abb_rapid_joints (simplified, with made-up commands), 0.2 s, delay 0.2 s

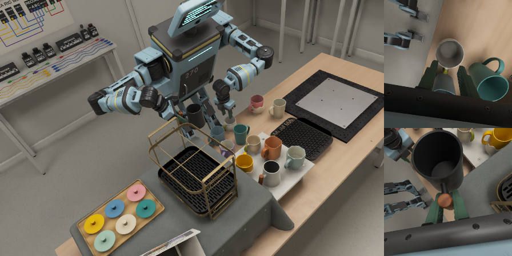R joints 114 89 -75 120 -63 76 -32, 402 -344 354, 24 51 -83, 91 -42 0, 18. L joints 100 5 -96 104 -101 92 -164, 354 -31 129, -1 11 -99, 99 11 0, 39. Torso joints 447. Base. Camera 1270 -823 1237, -62 37 -69, 63 76 -16
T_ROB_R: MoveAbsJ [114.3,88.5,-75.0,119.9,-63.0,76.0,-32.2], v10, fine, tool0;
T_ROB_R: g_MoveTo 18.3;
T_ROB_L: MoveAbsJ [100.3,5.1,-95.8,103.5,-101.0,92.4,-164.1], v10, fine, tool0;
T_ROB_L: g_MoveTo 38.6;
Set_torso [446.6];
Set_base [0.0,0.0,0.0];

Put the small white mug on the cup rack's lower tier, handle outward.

T_ROB_R: MoveAbsJ [114.2,88.6,-75.0,119.9,-62.9,75.9,-32.3], v10, fine, tool0;
T_ROB_R: g_MoveTo 0.0;
T_ROB_L: MoveAbsJ [99.3,1.8,-96.6,98.8,-101.8,91.4,-165.1], v100, fine, tool0;
